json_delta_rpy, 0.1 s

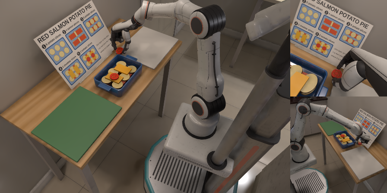R 621 -236 63, 3 20 -98, 99 -13 1, 22, tips 21 36 177, 22 96 179, 9 62 99, -14 58 89, -30 56 80. Base. Camera 97 678 909, 23 -59 -77, -92 -39 3

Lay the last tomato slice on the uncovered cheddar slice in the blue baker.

{"arm": {"position": {"x": -0.5, "y": -0.8, "z": 0.8}, "grip": 0.06}}
